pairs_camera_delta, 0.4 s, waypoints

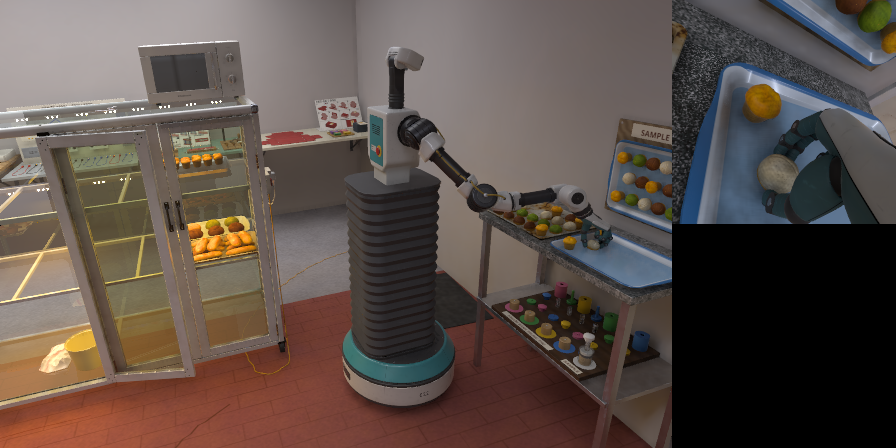R 966 75 1763, 5 92 38, 99 0 -13, 36, tips 15 19 124, 23 70 125, 7 71 125, -10 41 59, -21 40 54. Base. Camera 807, -5 -92 -38

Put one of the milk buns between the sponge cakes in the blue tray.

position x=-1 y=-3 z=-1 grip=+5 thumb thumb_x=+0 thumb_y=-3 thumb_z=+0 index index_x=+0 index_y=+4 index_z=+0 middle middle_x=+0 middle_y=+3 middle_z=+0 ring ring_x=+0 ring_y=-1 ring_z=+0 little little_x=+0 little_y=+0 little_z=+1
